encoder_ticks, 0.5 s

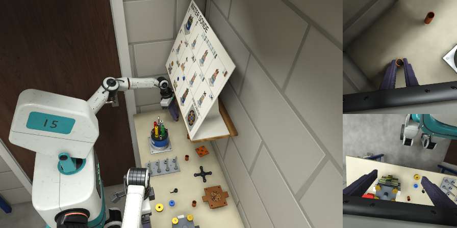R joints 139 52 -100 124 -49 97 -108, 295 -195 262, 0 0 -100, 0 100 0, 128. L joints 100 53 -121 52 -55 62 -48, 607 472 29, 27 -21 -94, -61 -80 0, 20. Torso joints 341. Base. Camera 280 -642 1254, 18 67 -72, 97 -25 1
3630,2635,906,3456,1488,3153,819,128,3185,2655,668,2638,1424,2750,1497,20,341,0,0,2048

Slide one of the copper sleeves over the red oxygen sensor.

3630,2635,906,3457,1488,3153,819,128,3254,2705,657,2744,1381,2770,1530,0,341,0,0,2048
